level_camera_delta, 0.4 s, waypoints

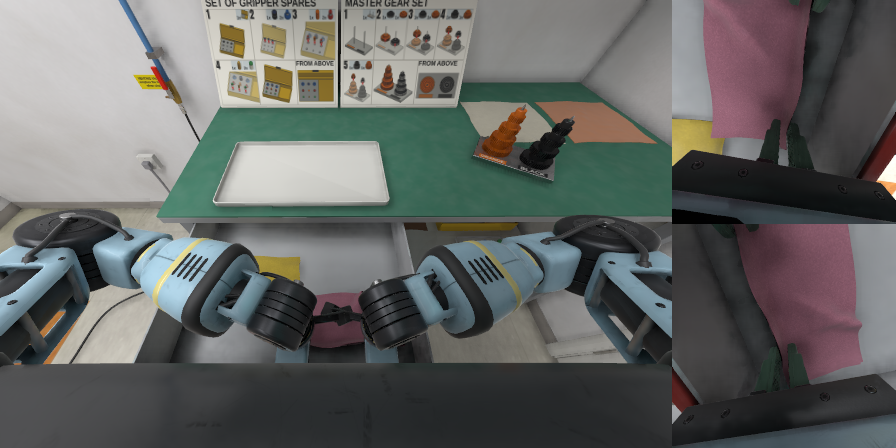R 73 516 77, 0 100 1, 2 -1 100, 12. L -67 514 71, 1 100 -2, -2 -2 -100, 12. Base. Head 0 54. Camera 1236, 0 81 58, 100 0 0

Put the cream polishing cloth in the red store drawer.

R499500498500500500500 L500500499500500501502 B500500500
